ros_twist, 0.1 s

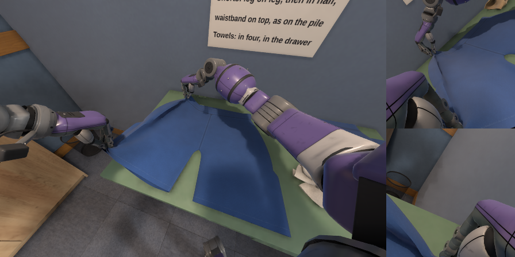R 712 -257 849, 16 8 -98, 87 45 18, 0, tips 15 38 125, 21 52 126, 7 53 128, -12 47 122. L 477 99 931, 0 0 -100, -52 85 0, 0, tips 12 -41 125, 23 -50 126, 1 -50 126, -12 -47 122. Base. Head -26 49. Camera 175 -34 1245, 59 -29 -75, -44 -90 0

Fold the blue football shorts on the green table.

right_twist: {linear: {x: -0.015, y: -0.012, z: 0.023}, angular: {x: 0.00, y: 0.00, z: 0.00}}
right_gripper: {position: 0.000}
right_thumb: {thumb_x: 0.000, thumb_y: 0.000, thumb_z: 0.000}
right_index: {index_x: 0.000, index_y: 0.000, index_z: 0.000}
right_middle: {middle_x: 0.000, middle_y: 0.000, middle_z: 0.000}
right_ring: {ring_x: 0.000, ring_y: 0.000, ring_z: 0.000}
left_twist: {linear: {x: -0.059, y: -0.050, z: 0.087}, angular: {x: 0.02, y: 0.01, z: -0.19}}
left_gripper: {position: 0.000}
left_thumb: {thumb_x: 0.000, thumb_y: 0.000, thumb_z: 0.000}
left_index: {index_x: 0.000, index_y: 0.000, index_z: 0.000}
left_middle: {middle_x: 0.000, middle_y: 0.000, middle_z: 0.000}
left_ring: {ring_x: 0.000, ring_y: 0.000, ring_z: 0.000}
cmd_vel: {linear: {x: 0.000, y: 0.000}, angular: {z: 0.00}}
head: {pan: 0.00, tilt: 0.00}
